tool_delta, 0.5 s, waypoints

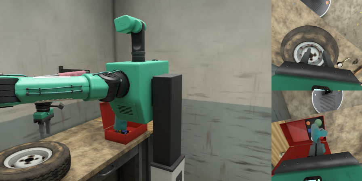R -128 372 1540, 1 100 1, -53 1 -85, 3. L -472 401 1040, 0 100 1, -12 0 -99, 44. Base. Camera 656, 0 17 98, 100 2 0

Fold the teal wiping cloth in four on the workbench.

R500519507499500500499 L500500500 B500500500
